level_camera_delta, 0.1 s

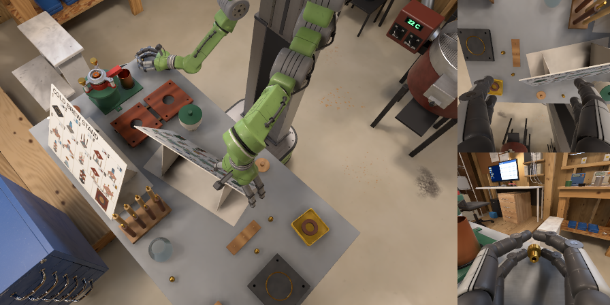R -367 1150 1005, -95 17 27, 28 0 96, 0, tips 19 -10 143, 18 6 141, -18 18 145, -18 -18 145. L 50 875 323, 0 100 0, -70 0 72, 126, tips 18 74 147, 18 -74 147, -18 -74 147, -18 74 147. Base. Camera 1188, 2 90 43, 100 -3 0

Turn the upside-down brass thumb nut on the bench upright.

R500504499500500500501t500500499i500500500m500487495r500513495 L500500500 B500500500
